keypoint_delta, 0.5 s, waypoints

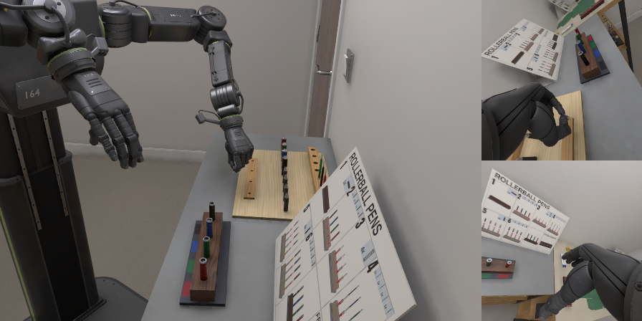R -187 267 543, 0 100 0, 81 0 -58, 81, tips 13 -10 103, 18 89 104, 3 90 105, -11 90 102, -24 88 86. L -5 527 948, 0 100 1, -44 -1 90, 0, tips 14 -30 90, 16 -45 92, 5 -38 54, -9 -35 48, -18 -34 44. Base. Camera 616, 1 46 89, 100 -2 0

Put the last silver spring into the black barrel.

R500500500500500500500500500 L464472385498500496503500499t500496498i501504498m500500500r501501501l500500500 B500500500
